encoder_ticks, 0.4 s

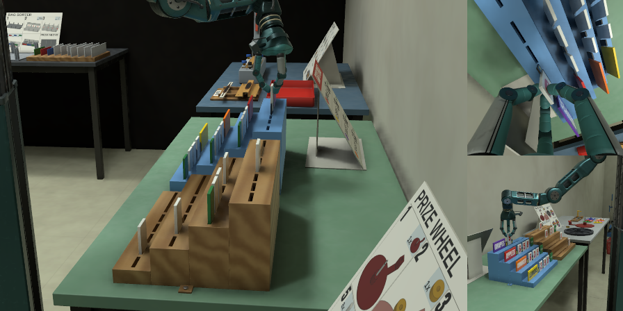R joints -15 42 54 -40 -97 -90, 596 63 220, 1 1 -100, -18 98 1, 9, tips 0 -13 152, 10 6 151, -11 6 153. Torso joints 844. Base. Camera 143 -1437 519, 21 93 -30, 97 -22 -1
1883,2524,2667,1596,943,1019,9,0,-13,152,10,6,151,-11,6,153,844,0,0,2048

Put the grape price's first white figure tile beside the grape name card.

1882,2529,2638,1597,962,1036,0,0,-9,150,4,2,147,-7,3,151,844,0,0,2048
